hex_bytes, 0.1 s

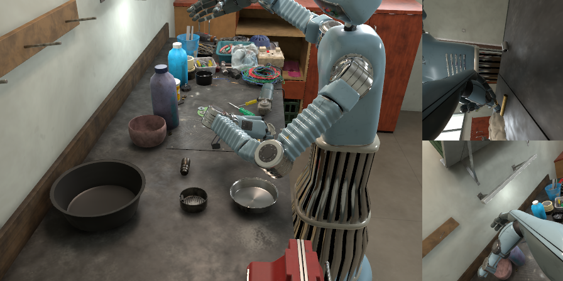R -23 332 1388, -65 34 -68, -65 22 73, 108, tips 16 23 126, 25 155 127, 7 155 127, -11 156 122, -28 156 103. L 189 780 1283, 11 71 70, -99 0 15, 3, tips 18 -70 128, 17 -108 127, 7 -69 82, -10 -63 72, -21 -61 63. Camera 817, 0 52 85, 100 -1 0

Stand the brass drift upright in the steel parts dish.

8008008008008008000008008008008008008008008008008008008008008008008147FA815800800800FB7800800800800800800800800800800800800800800800
